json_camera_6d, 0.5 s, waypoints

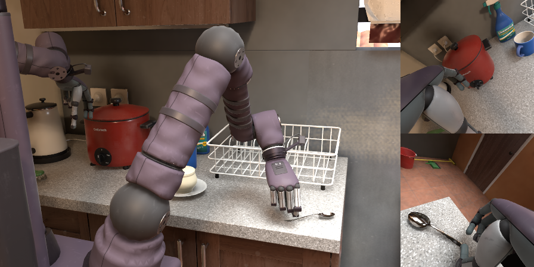R 244 214 1095, 15 94 29, 11 28 -95, 8, tips 16 24 122, 16 59 122, 7 35 80, -9 32 70, -22 32 63. L -370 -44 1270, 3 96 28, -10 28 -95, 106, tips 15 18 140, 24 -102 141, 6 -102 141, -9 -32 70, -22 -32 62. Camera 545, -3 -96 -28
{"right": {"position": [0.244, 0.214, 1.095], "rotation": [0.982, -0.179, 0.063, 0.111, 0.275, -0.955], "gripper": 0.008, "thumb": [0.016, 0.024, 0.122], "index": [0.016, 0.059, 0.122], "middle": [0.007, 0.035, 0.080], "ring": [-0.009, 0.032, 0.070], "little": [-0.022, 0.032, 0.063]}, "left": {"position": [-0.370, -0.044, 1.270], "rotation": [0.995, 0.000, -0.104, -0.100, 0.284, -0.954], "gripper": 0.106, "thumb": [0.015, 0.018, 0.140], "index": [0.024, -0.102, 0.141], "middle": [0.006, -0.102, 0.141], "ring": [-0.009, -0.032, 0.070], "little": [-0.022, -0.032, 0.062]}}

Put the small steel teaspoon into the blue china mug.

{"right": {"position": [0.242, 0.241, 1.103], "rotation": [0.982, -0.180, 0.061, 0.111, 0.281, -0.953], "gripper": 0.008, "thumb": [0.016, 0.024, 0.122], "index": [0.016, 0.059, 0.122], "middle": [0.007, 0.035, 0.080], "ring": [-0.009, 0.032, 0.069], "little": [-0.022, 0.032, 0.062]}, "left": {"position": [-0.370, -0.044, 1.270], "rotation": [0.995, 0.001, -0.104, -0.100, 0.284, -0.954], "gripper": 0.106, "thumb": [0.015, 0.019, 0.140], "index": [0.024, -0.102, 0.141], "middle": [0.006, -0.103, 0.141], "ring": [-0.009, -0.032, 0.070], "little": [-0.022, -0.032, 0.062]}}
